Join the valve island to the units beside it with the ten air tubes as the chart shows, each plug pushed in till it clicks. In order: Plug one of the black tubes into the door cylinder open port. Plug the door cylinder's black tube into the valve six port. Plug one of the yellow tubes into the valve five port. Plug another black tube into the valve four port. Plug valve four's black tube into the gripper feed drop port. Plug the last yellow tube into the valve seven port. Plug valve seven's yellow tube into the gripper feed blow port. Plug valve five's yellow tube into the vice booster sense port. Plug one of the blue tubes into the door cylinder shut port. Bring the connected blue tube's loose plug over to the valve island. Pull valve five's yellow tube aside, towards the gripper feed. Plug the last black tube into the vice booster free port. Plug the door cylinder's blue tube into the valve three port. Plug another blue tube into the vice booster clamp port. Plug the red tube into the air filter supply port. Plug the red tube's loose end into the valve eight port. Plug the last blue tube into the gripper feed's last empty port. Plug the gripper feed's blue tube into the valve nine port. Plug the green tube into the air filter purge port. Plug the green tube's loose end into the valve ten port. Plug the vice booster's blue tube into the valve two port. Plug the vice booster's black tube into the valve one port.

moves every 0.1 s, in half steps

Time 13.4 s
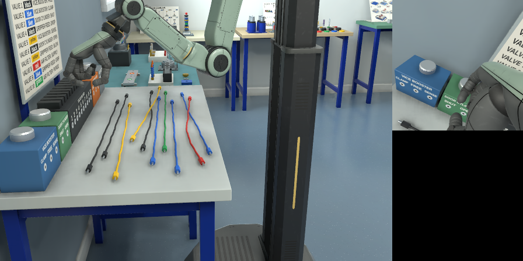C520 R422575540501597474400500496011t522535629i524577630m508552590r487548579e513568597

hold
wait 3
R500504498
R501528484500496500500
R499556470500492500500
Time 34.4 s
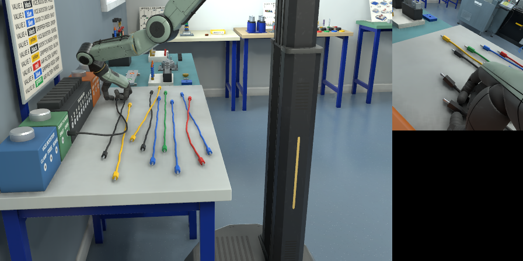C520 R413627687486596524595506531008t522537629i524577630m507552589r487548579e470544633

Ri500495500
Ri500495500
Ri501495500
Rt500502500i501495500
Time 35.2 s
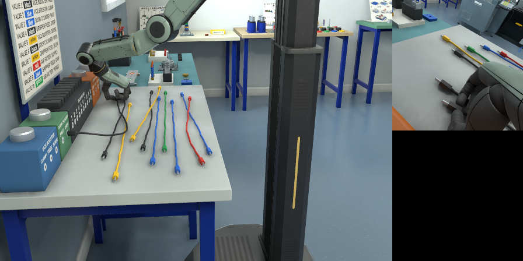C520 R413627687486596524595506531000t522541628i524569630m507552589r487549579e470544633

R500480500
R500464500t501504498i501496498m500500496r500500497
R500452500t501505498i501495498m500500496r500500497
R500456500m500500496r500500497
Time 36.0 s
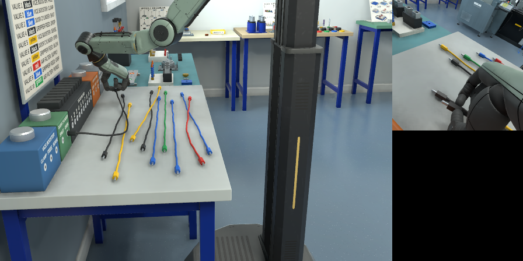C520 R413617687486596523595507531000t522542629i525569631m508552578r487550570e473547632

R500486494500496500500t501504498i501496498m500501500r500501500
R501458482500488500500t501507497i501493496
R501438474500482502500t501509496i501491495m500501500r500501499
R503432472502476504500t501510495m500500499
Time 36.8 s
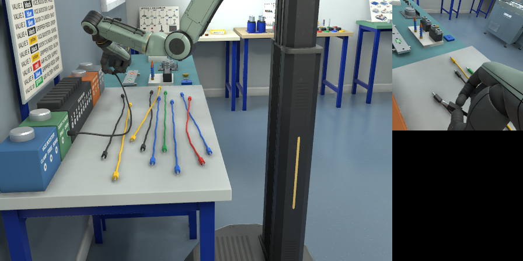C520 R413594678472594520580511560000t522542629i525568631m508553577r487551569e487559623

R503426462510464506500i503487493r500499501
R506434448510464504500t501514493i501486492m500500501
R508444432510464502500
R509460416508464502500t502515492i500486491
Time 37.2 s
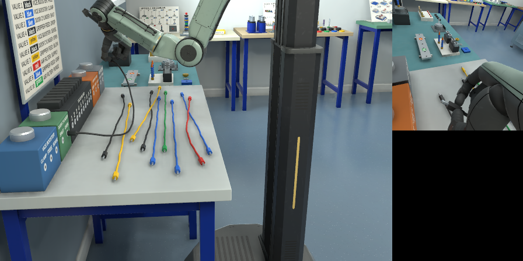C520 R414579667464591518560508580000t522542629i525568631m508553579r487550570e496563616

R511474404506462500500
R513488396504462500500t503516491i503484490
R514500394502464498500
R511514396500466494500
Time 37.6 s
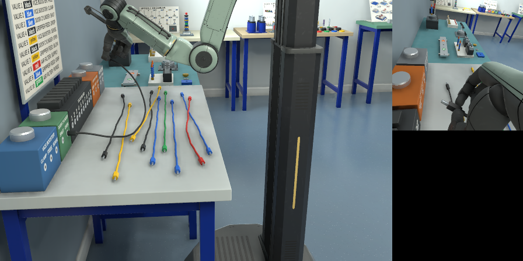C520 R416576647460591512539505592000t522542629i525568631m508553579r487550570e507567610

R507528400496468492500t503518490i503483489m500500499r500501499
R501552414493472484500
R494574432491476478500t503519489i503482488m500500498
R490592454493474482500
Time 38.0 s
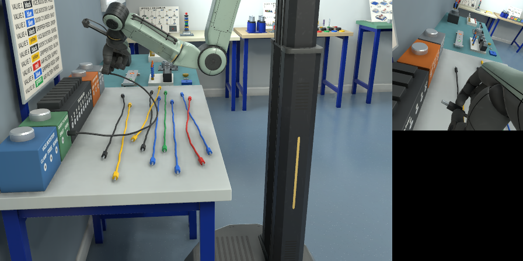C520 R418587625469595501517505598000t522542629i524568631m508553578r487551569e511568607

R487600470494472488500
R489596478496470494500t503520488i503481487m500501499r500500499
R491586480498470498500
R493572484500480500500
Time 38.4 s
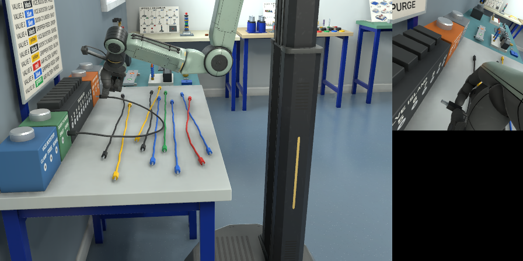C520 R416607619477597493495506600000t522543629i525568631m508554576r487551568e517569607

R494556486500492502500
R496532492
hold
Rt503518490i503482489m500500499r499501499
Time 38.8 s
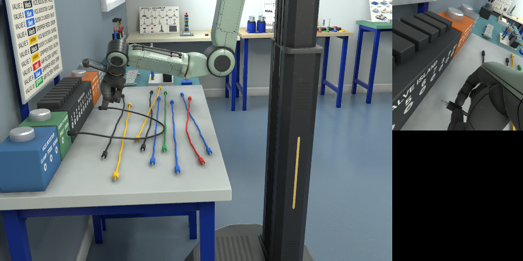C520 R415615617476597492492506599000t522543629i525568631m508554576r487551568e519570607

Rt502514492i502486491m500500498r499501498
Rt502510495i502490494
Rt502509495i502490494
hold
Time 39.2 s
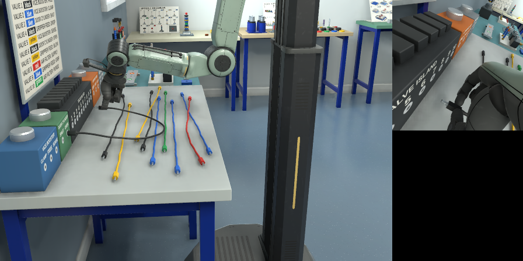C520 R415615617476597492492506599000t523542629i526568631m508554574r486552566e519570607

Rm500500501r500500501
hold
hold
R488500500500500498500
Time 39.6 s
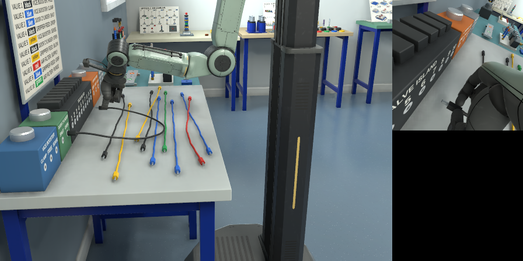C520 R415615617476597492492506599000t522542629i525568631m508554575r486552567e519570607

R472498499500502494500
R464498499500502492500
R464500499500502494500t502511495
R476500499500502496500t502510496
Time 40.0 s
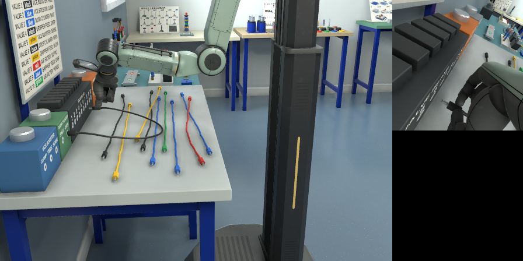C520 R408615617480598492493506600000t522542629i525568631m508554575r486552567e510568606

hold
hold
hold
R498500500
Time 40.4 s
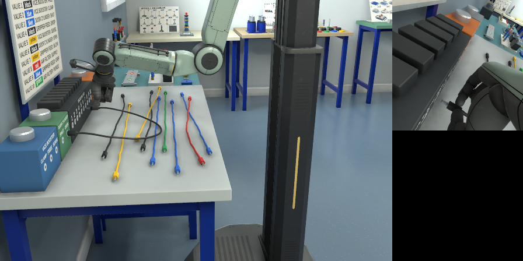C520 R407615617481598493494506600000t522542629i525568631m508554575r486552567e508567606

R490500500
R486498500
R486498500
R488500500
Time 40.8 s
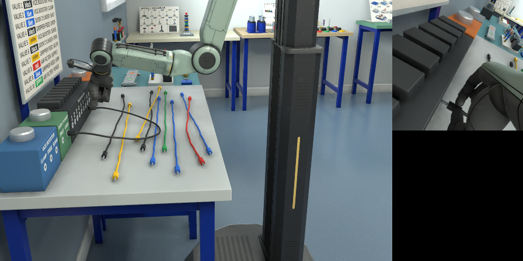C520 R405615617481598493494506600000t522542629i525568631m508554575r486552567e506567605

R488500500
R488500500
R490500500t502511495
Rt502513494i502488493
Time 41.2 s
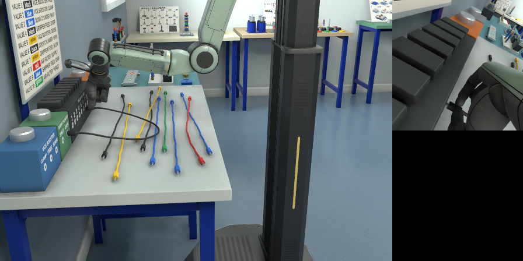C520 R403615617481598493494506600000t522542629i525568631m508554575r486552567e504566605

Rt503515492i503486491
Rt503517491i503484490
Rt503518490i503482489
R496496498t503520488i500480486
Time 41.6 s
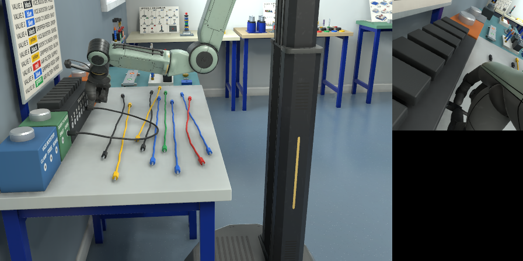C520 R402615617481598492494506600000t522543629i527568631m508554575r486552567e504566605

hold
Rt504517491i503483490
Rt504513494i503487493m500500499r500500499
R498500500t503509495i501490494
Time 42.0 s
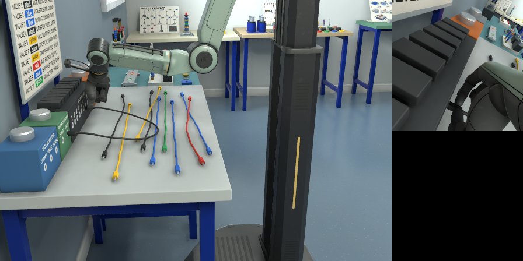C520 R402615617481598493494506600000t522543629i526568631m508554575r486552567e504566605

R494500500t502509496i500490494
R494500498t501504498i500496498m500500501r500500501
R496500500t501500500i501500500m500500501r500500501
Ri501501500
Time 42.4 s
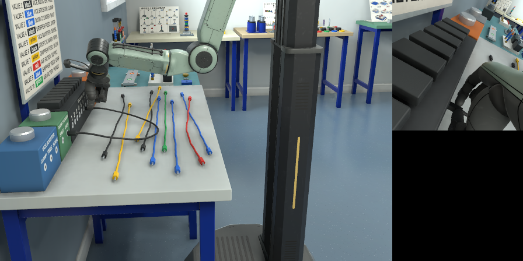C520 R402615617481598493494506600000t521542629i526569632m508554575r486552567e503566605

Rt501499500
Ri501502500
Rt500497500i500503500
Rt500493501i500507500m500499503r500499502
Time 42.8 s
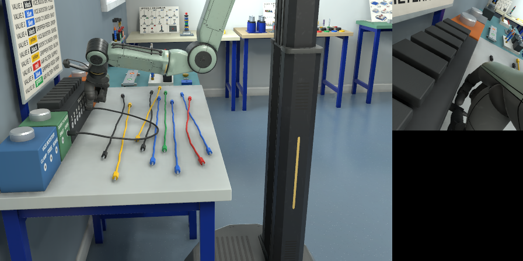C520 R402615617481598493494506600003t522541629i526571632m508554575r486552567e503566605

R500500500t500495500i498506500m500498508r500498506
Rt500498499i498503499m500498509
Rt500501499m500499509r501499506
R516502501500502500500m500500506r501499506
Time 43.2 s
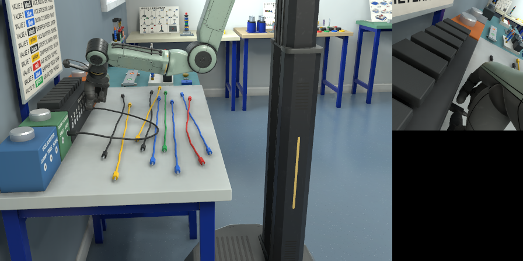C520 R402615617481598493494506600008t522537629i524576631m508552585r486550573e503566605

R532504499i499499500m500500505r501498507
R528504499498502502500t500504500i500495500
R512502500r500499502
R502500500500500500500i500495500
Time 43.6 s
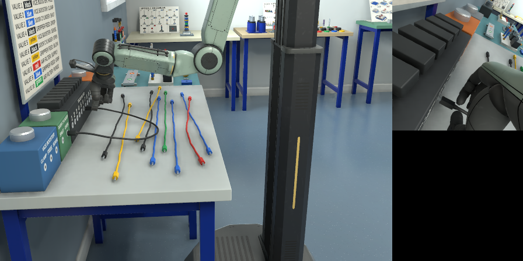C520 R406616617480598492495507600005t522539629i524573631m508552589r487548580e508567606

R498500500t500502500i500495500
Rt500502500i500495500
Rt500503500i501495500
Rt500504500i501495500
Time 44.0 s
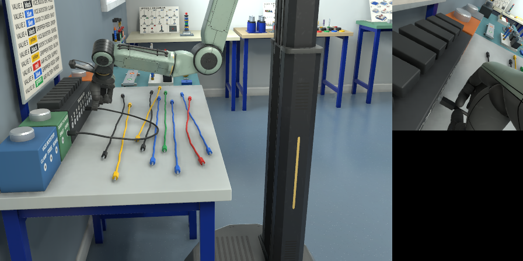C520 R406616617480598492495507600000t522542629i525567631m508552590r487548580e508567606

Rt500504500i501495500
Rt500504500i500499500
Rt500502499i500497498
Rt501504498i501494497m500500498r500500498
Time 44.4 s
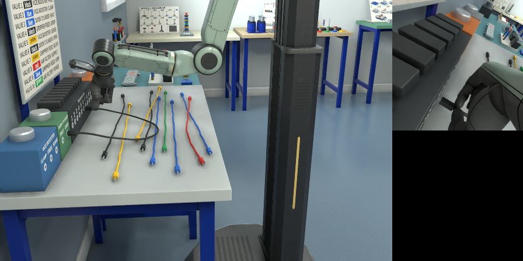C520 R406616617480598492495507600000t522544629i525565632m508552590r487548580e508567606

Rm500500497r500501497
R490498500t501504498
R478494499m500500498
R470492495r500500499
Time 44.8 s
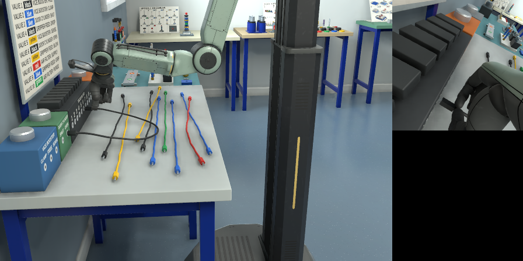C520 R406615617481598492495507600000t522544629i525564632m508552587r487549577e506567605

R464490491
R468490491t501504498
R466488493m500500499
R466490501
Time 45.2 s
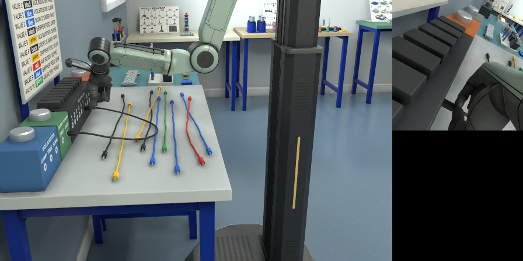C520 R404614617482598492496507600000t522546628i524566633m508552586r487549576e504566605

R466494507
R468498505t501503499
R470504501t501505498i502493495r500500499
R486504498m500500499
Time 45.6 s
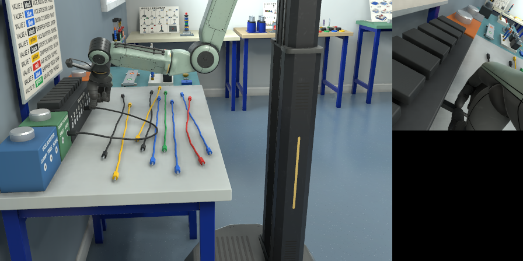C520 R404615617481598492496507600000t522545629i525565632m508552585r487549576e504566605

R502502496t501507497i502492495
R506502496
Rt500508496i501491495m500500499r500500499
hold
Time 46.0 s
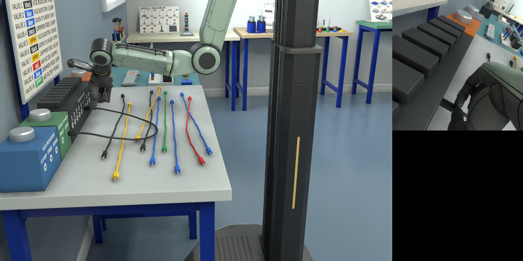C520 R405615617480598492495507600000t523545629i526565632m508552584r487549575e506567605

hold
Rt501509495i502490494m500501499r500501498
Rt501507496i502493495m500501500r500501500
Rt500500499i500501498m500500503r500500503
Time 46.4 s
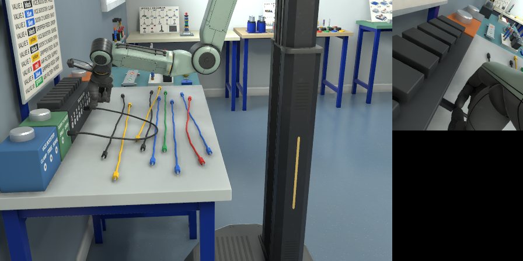C520 R405615617480598492495507600000t522545629i525564631m508553583r487550574e506567605

Rt500495500i499508499m500498505r500499506
Rt499494500i498510499m499500506
Rm500500503
Rm500501502
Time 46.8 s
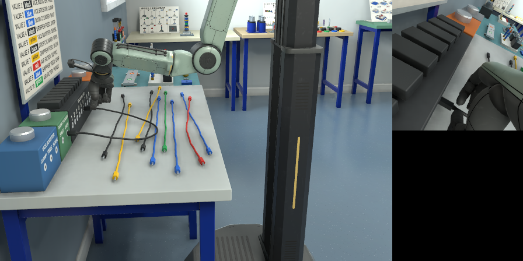C520 R405615617480598492495507600004t522540629i524574630m508552589r487549579e507567605

hold
Ri500499500
R508484502
R518464509
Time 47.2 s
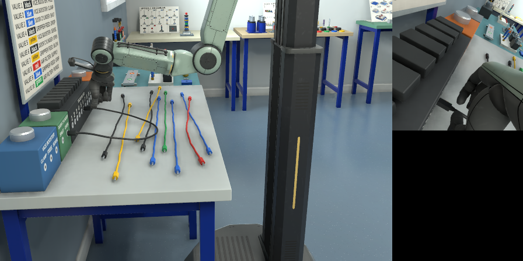C520 R406613617480598492495507600005t522539629i524574630m508552590r487549579e507567606

R531456527500512500500
R540458547500526500500t501499500i500502500
R542470565502532500500t500497500i499504500
R539484577502536500500
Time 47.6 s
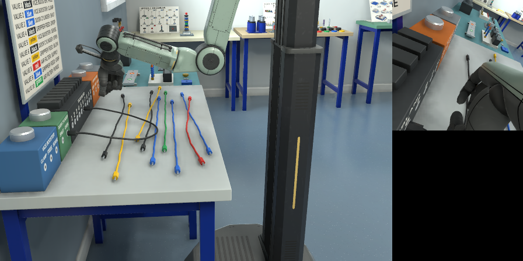C520 R415605629478598496514507599008t522537628i523576630m508552590r487549579e510568608

R539494581502536500500t500497500
R537498583504536500500
R537498585504538500500
R535500585504538500500
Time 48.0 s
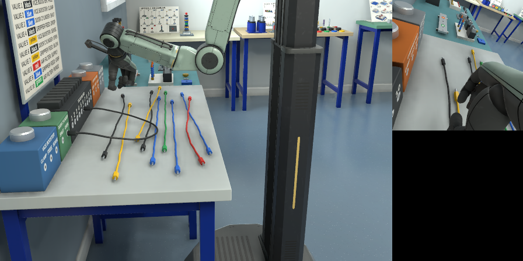C520 R423604648478597504540506591011t522535628i523578630m508552590r487549579e511568611

R535500585504536498500
R535500585502536498500
R535500585502536500500
R535500587504536500500
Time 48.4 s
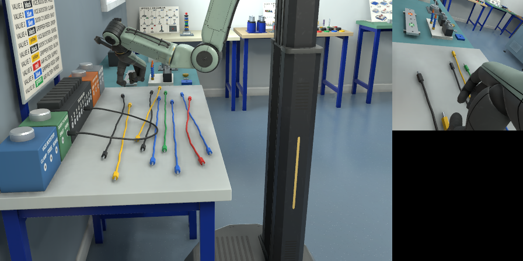C520 R430604664479597509561505579011t522535628i523578630m508552590r487549579e509567615

R535500587504538498500
R535500585504538498500
R535500587504536500500
R535500587504536500500
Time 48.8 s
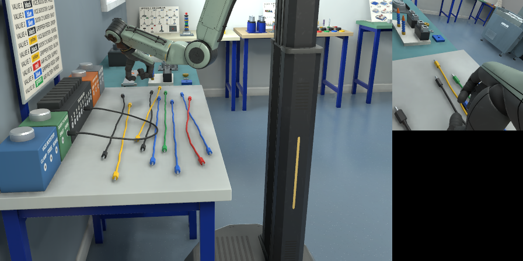C520 R439604686484597517582504557011t522535628i523578630m508552590r487549579e504566622

R537500587506536500500
R537500589506536500500
R535500589504536500500
R533502587502536498500
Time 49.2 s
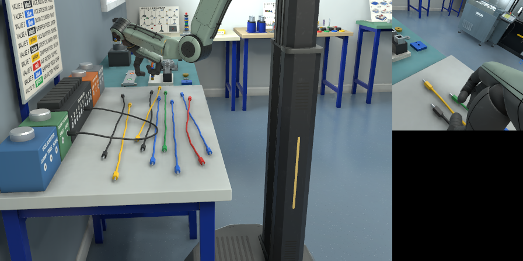C520 R447605706489597524595503532011t522535628i523578630m508552590r487549579e499562632

R531508581502536498500
R531514577500534496500
R528524569500532496500
R522534557502530498500
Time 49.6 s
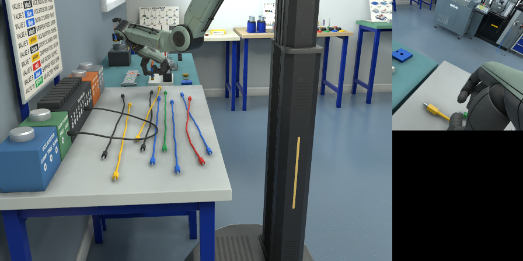C520 R454609722498597525600500507011t522535628i523578630m508552590r487549579e491555645

R517540539502520500500
R509542522500510500500
R504528510500504500500
hold
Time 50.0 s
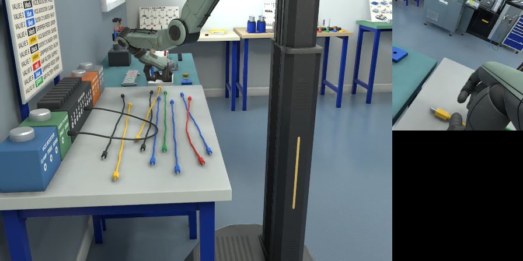C520 R456617727500597526600500499011t522535628i523578630m508552590r487549579e488550652

R500500498
hold
R500500500
R500514510
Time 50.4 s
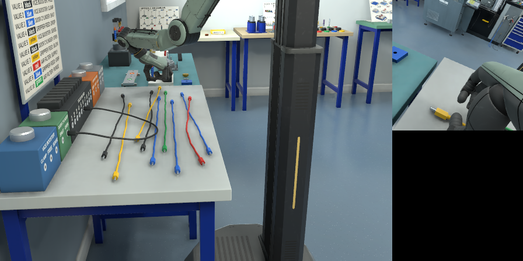C520 R456617727500597526600500499011t522535628i523578630m508552590r487549579e488550651

R499532520
R499540520
R500538514
R502530506
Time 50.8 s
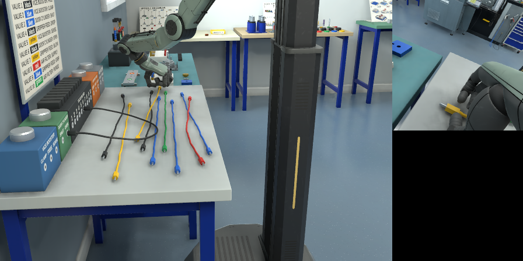C520 R456625731501597526600500499011t522535628i523578630m508552590r487549579e485546656

R500520502
R500512500
R500504500
hold
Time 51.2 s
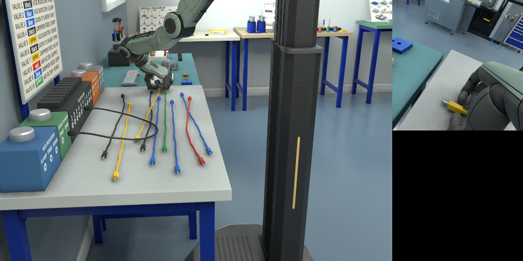C520 R456628731500597526600500499011t522535628i523578630m508552590r487549579e484544657

Rt500501500i500499500
Rt500504500i501496500
Rt500505500i501495500
hold
Ri500495500
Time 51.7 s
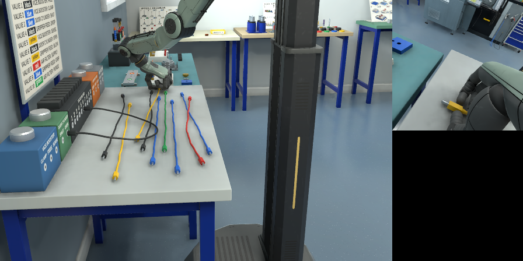C520 R456627731500597526600500499004t522539628i524573630m508552590r487549579e484545657

Ri500495500
Rt500501500
Rt500499500i500500499
Rt500501499i500499499m500500498r500500499
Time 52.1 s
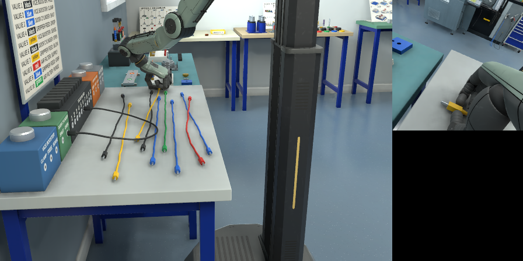C520 R456627731500597526600500499003t522540629i524570631m508552590r487549579e484545657

Rt500502498i500498498m500499496r500500496
Rt500504498i500497499
R500486500m500500496r500500496
R500470500m500500496r500500497
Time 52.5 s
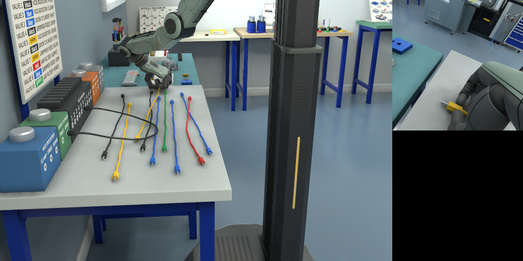C520 R456626731500597526600500499000t522541627i524569630m508552586r487549575e485545657

R500456500i501497499r500501497
R500450500t501503500i501496499m500500496r500501497
R500462500t501504499i501495498r500501497
Rt501505499i501494498m500500496r500501497
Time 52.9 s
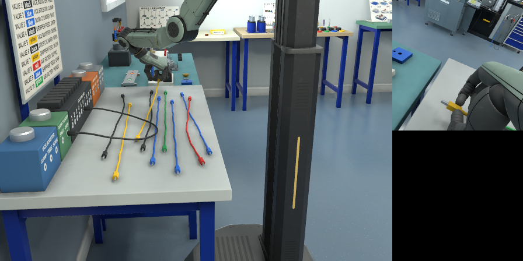C520 R456617731500597526600500500000t522541628i525569630m508552581r487550572e487548654

Ri500495498m500500497r500501497
Rt500503499i500497499m500501497
Rt500502499m500501499
R500498498t500503499m500501501r500500502
